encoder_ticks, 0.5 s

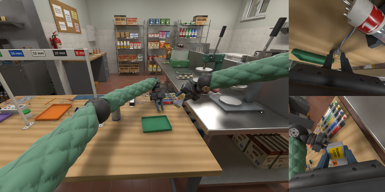R joints -34 127 24 118 77 -23 99, 792 -335 137, 64 29 -71, -29 -77 -57, 44. L joints 85 -7 -85 40 115 -109 62, 855 -224 19, -60 -11 -79, 18 -98 0, 23. Torso joints 545. Camera 155 -18 485, 89 -11 -45, -13 -99 0
1663,3494,2320,3396,2924,1783,3169,44,3014,1970,1082,2504,3356,808,2758,23,545

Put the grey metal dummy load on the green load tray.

1663,3493,2319,3396,2925,1783,3168,34,3014,1970,1082,2504,3356,806,2758,0,545
